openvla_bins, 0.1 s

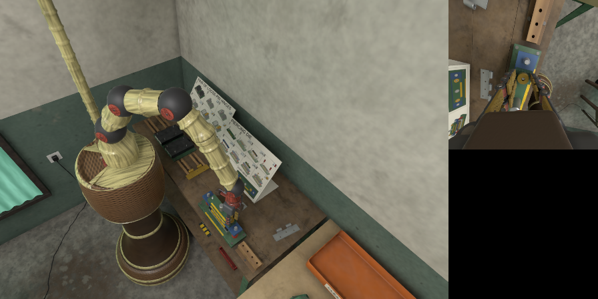R 35 332 1304, -2 65 76, -58 61 -54, 35. Base. Camera 2173, 3 -65 -76

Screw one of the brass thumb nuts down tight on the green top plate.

128 128 128 129 108 104 67 128 128 128
